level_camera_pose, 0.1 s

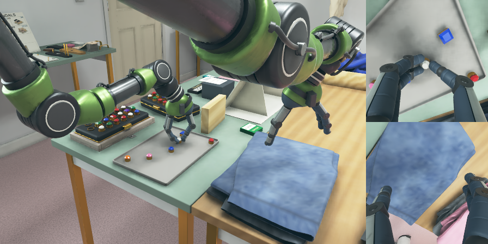R 281 343 670, 12 98 15, 97 -15 20, 126, tips 0 -75 146, 12 74 147, -12 74 147. L -14 476 902, 0 100 0, 97 0 26, 7, tips 0 12 145, 12 -13 147, -12 -12 147. Camera 503, 0 42 91, 100 1 0
R570586417512598515597485520126t500500500i500500500m500500500 L497619475500600500597500526007t500500500i500500500m500500500

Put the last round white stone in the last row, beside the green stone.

R570586418 L492610477500600500597500526000t500487495i500510496m500510496
